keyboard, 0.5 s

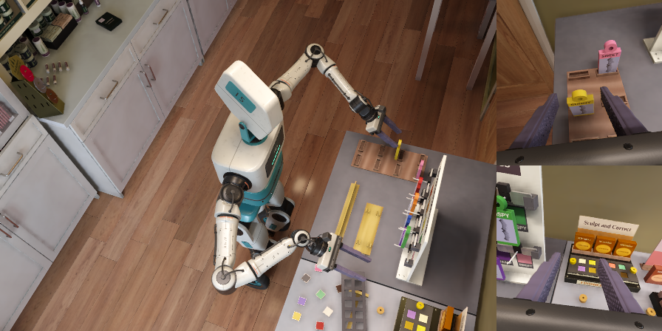R 205 1619 578, 85 41 -33, -36 0 -93, 63. L 446 1756 1233, 67 70 -26, -36 0 -93, 70. Base. Camera 1897, -11 83 54, 99 13 0

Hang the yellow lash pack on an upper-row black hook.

L> d8 f23 s2
